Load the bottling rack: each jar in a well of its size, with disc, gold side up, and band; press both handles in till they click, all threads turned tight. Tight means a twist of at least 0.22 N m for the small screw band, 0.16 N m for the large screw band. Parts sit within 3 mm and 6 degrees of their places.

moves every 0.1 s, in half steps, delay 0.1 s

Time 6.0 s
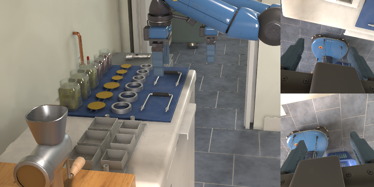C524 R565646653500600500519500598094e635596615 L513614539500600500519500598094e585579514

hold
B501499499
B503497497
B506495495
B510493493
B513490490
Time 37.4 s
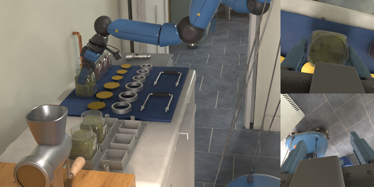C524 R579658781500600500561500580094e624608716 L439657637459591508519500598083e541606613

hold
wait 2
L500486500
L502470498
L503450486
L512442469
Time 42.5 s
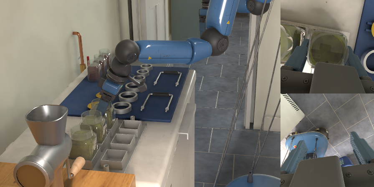C524 R578658781500600500561500580094e624608716 L463659563458590509521500598078e559611594

hold
hold
hold
hold
hold
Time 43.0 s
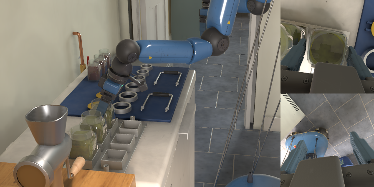C524 R579658781500600500561500580094e624608716 L464659563458591509521500598086e559611594

L508484500
L514466499500500500478
L520450499496498500500
L520442507492498502500
L508448544484496503500
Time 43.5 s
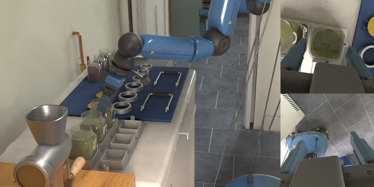C524 R578658781500600500561500580094e624608716 L467652563458591507520501598086e561612595

L493460584480492503500
L484476609488496501500
L481492621
L481500625504502498500
L481500625506504498500
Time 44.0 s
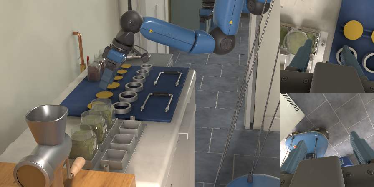C524 R579658781500600500561500580094e624608716 L465643586457590495517513598064e566613602

L481500625508504498500
L481502625508504498500
L481500627506504500500
L481500629506502500500
L479500629508502498500
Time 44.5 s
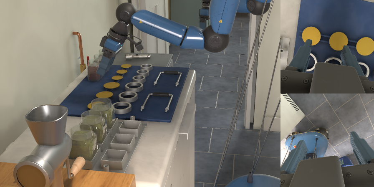C524 R579658781500600500561500580094e624608716 L460643621458591501519508598064e560612607

L481500625508502498500
L481502625506502498500
L481502625506502500500
L481502619506502500500
L482504609
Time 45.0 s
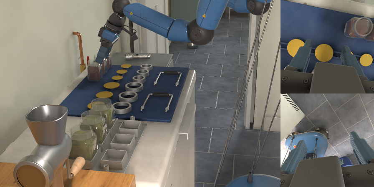C524 R578658781500600500561500580094e624608716 L455644657458591506520503598064e549608618

L486504579504500500500
L489504547
L495502520
L500500504502502500500
hold
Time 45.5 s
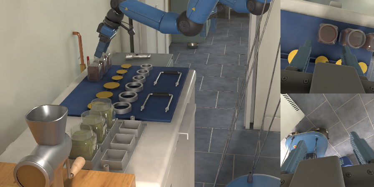C524 R578658781500600500561500580094e624608716 L452645676458591508521501598064e542603627

hold
hold
hold
L498500500
L498500500
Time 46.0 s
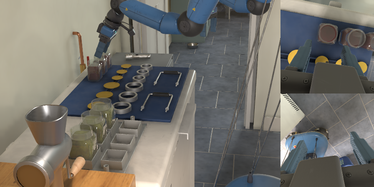C524 R579658781500600500561500580094e624608716 L452645676458590509521500598064e542603627

hold
hold
L494512502
L488524503
L482536503
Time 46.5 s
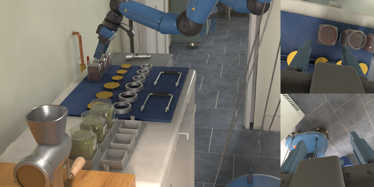C524 R579658781500600500561500580094e624608716 L450647676458591509521500598064e542603627

L478542503500502500500
L478544503
L480542503
L484534503
L490526501
